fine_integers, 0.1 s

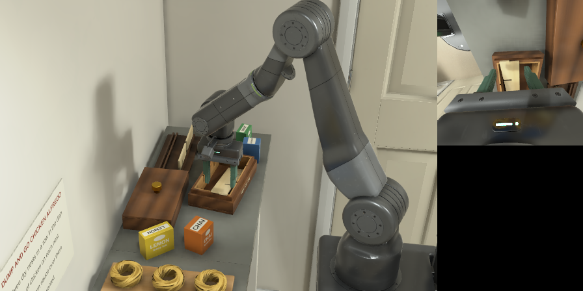R 443 -230 91, 0 -3 -100, 99 -12 0, 60. Base. Camera 236 1139 1051, 13 -84 -52, -99 -16 0
44284,-22997,9108,23384,20643,-346,6008,0,0,0

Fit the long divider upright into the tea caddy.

44295,-22632,9147,23459,20889,33,6008,-4,12,-1
